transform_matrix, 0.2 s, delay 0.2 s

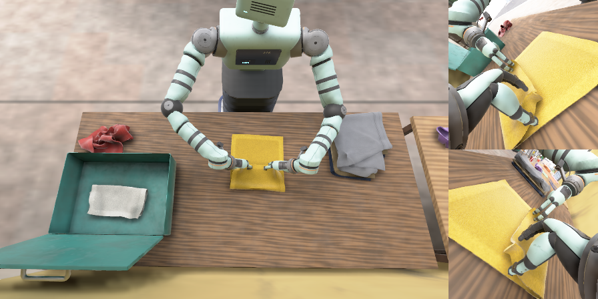R 552 -68 37, -7 0 -100, 6 100 0, 57, tips 5 -1 104, 18 60 105, 4 76 107. L 559 97 38, -7 0 -100, 5 100 0, 60, tips 5 1 104, 18 -60 105, 3 -83 105. Base. Camera 854 -129 1135, -33 -1 -94, -1 100 -1
right matrix: -0.996 0.056 -0.072 0.552 0.056 0.998 0.003 -0.068 0.072 -0.001 -0.997 0.037; gripper: 0.057; thumb: 0.005 -0.001 0.104; index: 0.018 0.060 0.105; middle: 0.004 0.076 0.107
left matrix: -0.996 0.046 -0.073 0.559 0.046 0.999 0.000 0.097 0.073 -0.004 -0.997 0.038; gripper: 0.060; thumb: 0.005 0.001 0.104; index: 0.018 -0.060 0.105; middle: 0.003 -0.083 0.105
base: 0.000 0.000 0.000

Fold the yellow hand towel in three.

right matrix: -0.996 0.056 -0.072 0.551 0.056 0.998 0.003 -0.068 0.072 -0.001 -0.997 0.038; gripper: 0.060; thumb: 0.005 -0.001 0.103; middle: 0.004 0.083 0.105
left matrix: -0.996 0.046 -0.073 0.560 0.046 0.999 -0.001 0.097 0.073 -0.004 -0.997 0.040; index: 0.018 -0.059 0.105
